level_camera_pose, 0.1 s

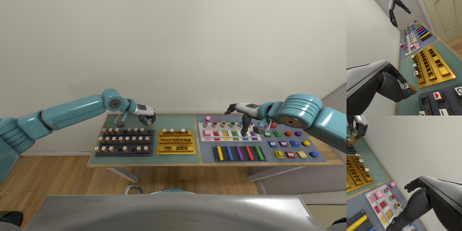R 272 423 283, 1 100 0, -29 0 96, 96, tips 15 -12 123, 21 106 124, 4 106 125. L -123 502 335, 0 100 0, -92 0 -39, 3, tips 15 -33 124, 16 -59 126, 7 -44 67. Base. Head 0 53. Camera 625, 0 80 61, 100 0 0
R568606321501600500471500596096t500500500i500500500m500500500 L469625334500600500408500461003t500500500i500500500m500500500 B500500500 E500500

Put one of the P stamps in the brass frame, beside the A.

L475624333500600500416500446000t502488496i502513496m500500498
